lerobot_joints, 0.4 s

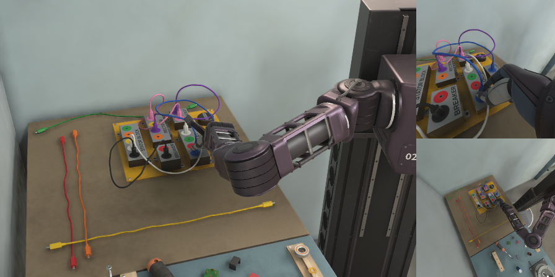R joints 88 44 114 127 -65 -22 42, -114 -506 47, -31 -55 -78, -87 50 -1, 0, tips 18 31 104, 13 48 105, 6 38 53, -9 36 47, -18 35 43. Torso joints 573. Base. Camera 1040 -476 829, -84 0 -55, 1 100 -1
{"j1.pos": 88.4, "j2.pos": 44.4, "j3.pos": 113.9, "j4.pos": 127.4, "j5.pos": -64.8, "j6.pos": -21.9, "j7.pos": 41.6, "grip.pos": 0, "thumb_x.pos": 18.0, "thumb_y.pos": 31.5, "thumb_z.pos": 103.5, "index_x.pos": 13.4, "index_y.pos": 48.4, "index_z.pos": 104.7, "middle_x.pos": 5.6, "middle_y.pos": 38.3, "middle_z.pos": 52.8, "ring_x.pos": -8.9, "ring_y.pos": 36.0, "ring_z.pos": 46.6, "little_x.pos": -18.3, "little_y.pos": 35.1, "little_z.pos": 42.6, "t1.pos": 572.8, "forward.pos": 0.0, "left.pos": 0.0, "turn_left.pos": 0.0}

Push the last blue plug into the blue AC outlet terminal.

{"j1.pos": 91.3, "j2.pos": 45.3, "j3.pos": 112.8, "j4.pos": 120.3, "j5.pos": -104.3, "j6.pos": -21.3, "j7.pos": 85.7, "grip.pos": 0, "thumb_x.pos": 17.9, "thumb_y.pos": 62.5, "thumb_z.pos": 85.8, "index_x.pos": 20.3, "index_y.pos": 17.7, "index_z.pos": 85.9, "middle_x.pos": 5.5, "middle_y.pos": 37.8, "middle_z.pos": 53.2, "ring_x.pos": -8.6, "ring_y.pos": 35.8, "ring_z.pos": 46.7, "little_x.pos": -18.0, "little_y.pos": 35.1, "little_z.pos": 42.6, "t1.pos": 571.1, "forward.pos": -0.1, "left.pos": -0.1, "turn_left.pos": 0.0}
